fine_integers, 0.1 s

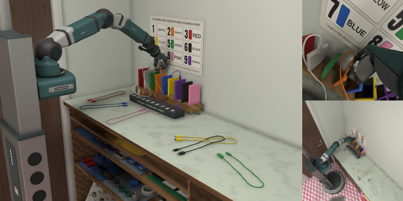R 814 170 181, 5 15 -99, 100 1 5, 2, tips 17 35 106, 18 58 108, 7 45 63. Base. Camera -550 -1573 732, 56 76 -32, 80 -60 -1
81442,17001,18085,-21539,-21775,-2194,191,1713,3479,10646,1848,5798,10781,653,4542,6261,0,0,0

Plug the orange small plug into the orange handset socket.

81450,18033,17874,-21488,-21721,-2335,46,1865,4769,9951,2032,4603,10075,653,4544,6252,3,0,-2
